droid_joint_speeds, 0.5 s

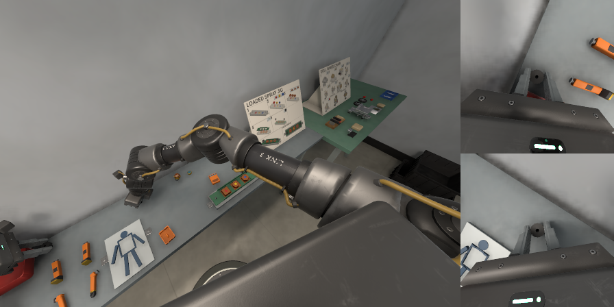R joints 82 -21 -113 59 -42 -6 -70, 532 227 25, 22 41 -88, 88 -48 0, 27. L joints 81 78 -109 94 -42 8 -136, 466 528 26, 30 -28 -91, -86 -49 -13, 27. Torso joints 738. Base. Camera 124 -28 632, 62 -24 -74, -36 -93 0

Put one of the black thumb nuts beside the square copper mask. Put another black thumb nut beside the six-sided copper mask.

[0.26, 0.43, 0.08, 0.73, -0.06, -0.10, 0.18, 1.00, 0.18, 0.03, 0.14, 0.50, -0.28, -0.27, 0.51, 1.00, 0.001, 0.000, 0.000, 0.000]
